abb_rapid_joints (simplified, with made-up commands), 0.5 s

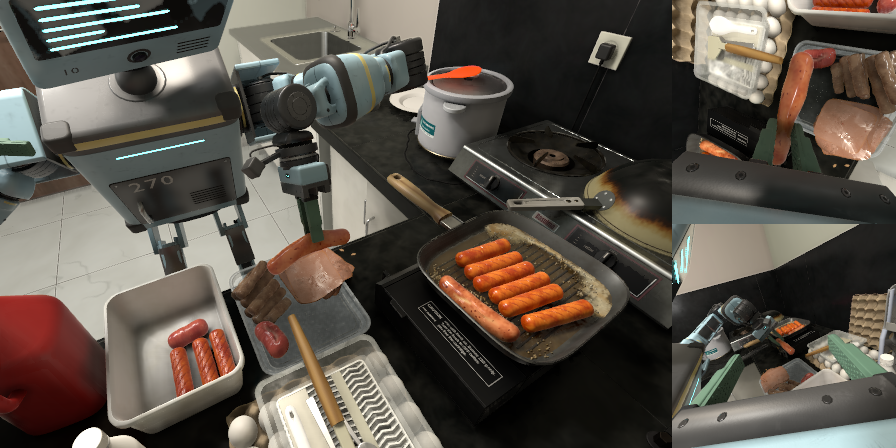R joints 70 48 8 138 -75 64 6, 383 -180 397, 39 92 -7, 92 -39 -4, 110. L joints 149 53 -101 128 -94 80 -10, 478 208 218, 46 -4 -89, -88 -8 -46, 20. Torso joints 378. Camera 911 63 640, -69 30 -66, 41 91 -2
T_ROB_R: MoveAbsJ [69.7,48.0,8.2,137.5,-75.3,64.0,6.0], v10, fine, tool0;
T_ROB_R: g_MoveTo 110.0;
T_ROB_L: MoveAbsJ [148.9,53.3,-101.1,128.1,-94.3,79.8,-10.4], v10, fine, tool0;
T_ROB_L: g_MoveTo 19.7;
Set_torso [377.8];

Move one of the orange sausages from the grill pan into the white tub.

T_ROB_R: MoveAbsJ [69.4,47.9,8.3,137.6,-75.4,64.0,5.8], v10, fine, tool0;
T_ROB_L: MoveAbsJ [143.8,35.8,-95.8,120.3,-80.2,77.6,-2.4], v300, fine, tool0;
T_ROB_L: g_MoveTo 18.3;
